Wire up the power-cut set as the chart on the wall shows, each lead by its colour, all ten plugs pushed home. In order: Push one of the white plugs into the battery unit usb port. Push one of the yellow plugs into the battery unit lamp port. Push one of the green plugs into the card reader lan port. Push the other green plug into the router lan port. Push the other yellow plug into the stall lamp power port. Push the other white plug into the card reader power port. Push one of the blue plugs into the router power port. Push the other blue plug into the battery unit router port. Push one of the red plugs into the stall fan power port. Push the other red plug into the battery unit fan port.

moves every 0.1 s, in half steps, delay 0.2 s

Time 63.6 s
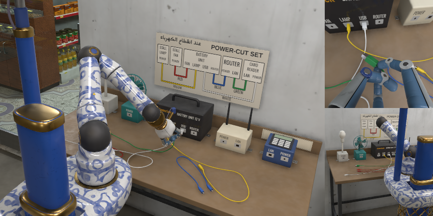C526 R534709587552571548545526414013t500528601i508501634m492501634e437619581

R591500456501526466500e493676555
R593500455500526464500e503682537
R594500457498526465500
R595502456498526468500e520676501
R595504456496526469500e531662489
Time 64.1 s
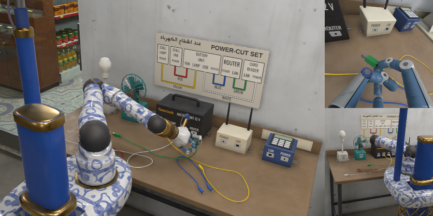C526 R559708574580551532529515405013t500528601i508501634m492501634e439659593

R597504457494524470500e543616486
R600504460493522471500e556576487
R604504462492520474500e568558486
R607504465491520475500e573552483
R610506470490520478500
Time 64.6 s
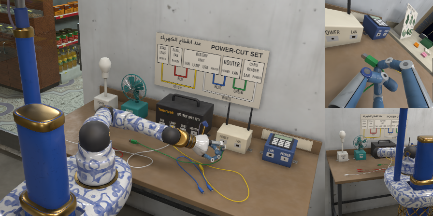C526 R584708564593533514513504401013t500528601i508501634m492501634e453686591

R611506479492516481500
R615508488493514483500
R614512498494510487500
R610518511496508491500
R596528525497504492500
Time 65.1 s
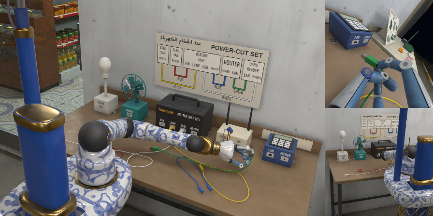C526 R617709558598517497498496400013t500528601i508501634m492501634e475696584

R570538540
R543542546499500498500
R526536543
R516526531
R506512513
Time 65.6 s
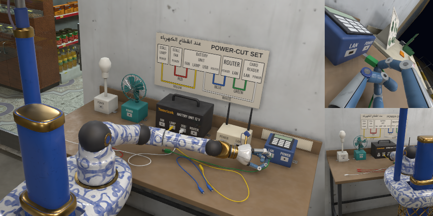C526 R631717567599515495496494400013t500528601i508501634m492501634e489698577

hold
R499500503
hold
R499502503499502498500
R498504508494508494500
R497506514492512491500
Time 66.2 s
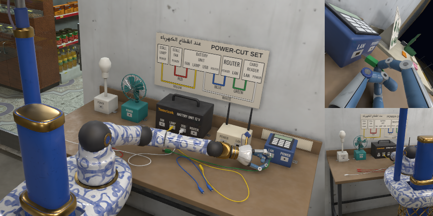C526 R632719569599514495496494400013t500528601i508501634m492501634e490699576

R496508515492514491500
R496506512494512492500e504496499
R498504508497506495500
hold
hold
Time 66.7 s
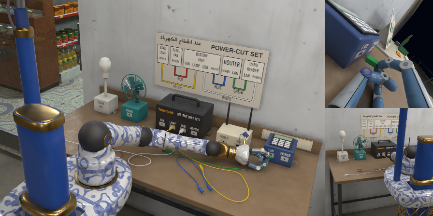C526 R631719571599507485486489402013t500528601i508501635m493501634e490699576

R501506502501504497500
R502508503502508496500
R503508508
R504506509
R504506509e507492500
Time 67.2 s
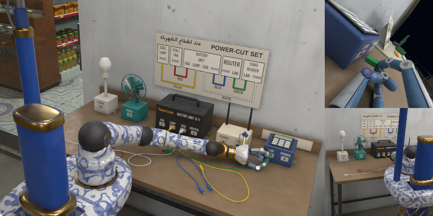C526 R631720572598506481482488402013t500528601i509502635m493502635e491697576

R504506509e507492500
R504506509e506496498
R506506508e508498497
Rt500500502
hold
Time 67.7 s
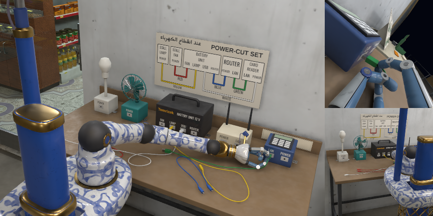C526 R632720573598506481482488402014t500528601i509502635m493503635e493695577

hold
R503508508514498507500t500500498
R505508511527494516500
R504510514532492519500
R504510517532492519500
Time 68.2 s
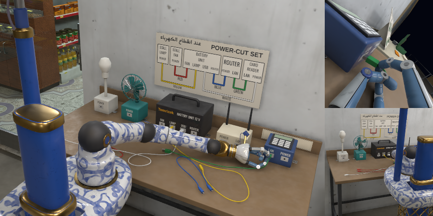C526 R633720573598513484484496401014t500528601i509504635m494504635e493691578

R503510519526494517500
R504510521521494513500
R503508522
R503506527t500500502
R504508528503498501500
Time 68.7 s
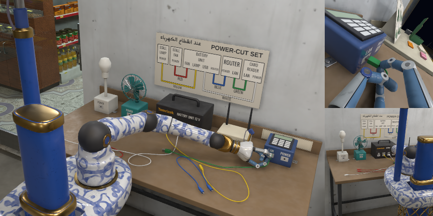C526 R633721575596528492488512402017t500528600i510506636m494507636e495681580

R508510526
R508510523t500500498
R510506522
R507506524
R502506525
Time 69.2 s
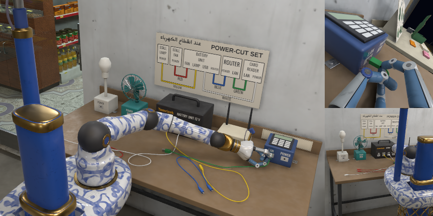C526 R633721576596528491487513402020t500528601i510510636m494511636e496680580

hold
R503508522
R503508515
R500508507
R498510501
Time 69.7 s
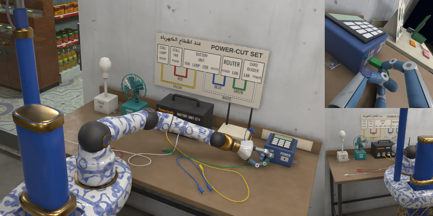C526 R633721576596528491487513402021t500528600i510510637m494512637e496680580

R498510497
R500508500
Ri487495492m508494493
Rm508495493
hold
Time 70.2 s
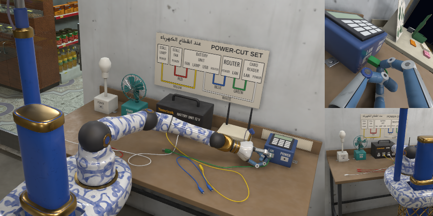C526 R633721575596529492488514402016t500528600i510505636m495506636e495681580

hold
R501508509503498501500t500500501
R501508512504500502500
R501506516505500504500
R502506518505500504500
R503506522
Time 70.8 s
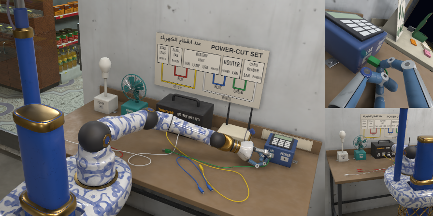C526 R633721575595531492486515402016t500528601i510505636m495507636e496678580

R504506524502498503500t500500499
R502504528
R502504528
R504508528
R509512525
